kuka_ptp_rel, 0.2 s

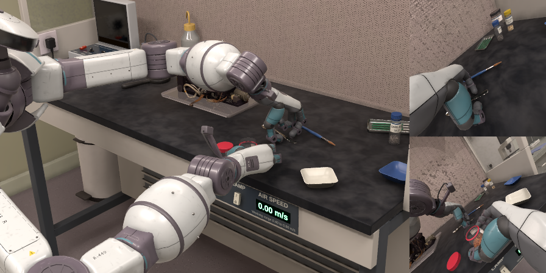R joints 103 48 -71 111 -107 24 -100, 759 47 36, -12 92 -37, 99 13 0, 60, tips 22 17 153, 30 98 155, 6 97 155. L joints 121 40 -78 97 50 -100 88, 862 199 1, -1 0 -100, -79 -61 0, 12, tips 24 -35 133, 26 -82 135, 9 -54 93. Torso joints 277. Camera 749 -1368 744, -6 91 -42, 100 5 -5

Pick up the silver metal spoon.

R: GRIP(51.6)
R: SET_thumb({thumb_x 0.0, thumb_y 1.4, thumb_z 0.0})
R: SET_index({index_x 0.0, index_y -2.6, index_z 0.0})
R: SET_middle({middle_x 0.0, middle_y -3.5, middle_z 0.0})
L: PTP_REL {A1 -0.36, A2 0.00, A3 -0.06, A4 0.00, A5 -0.27, A6 0.22, A7 0.12}
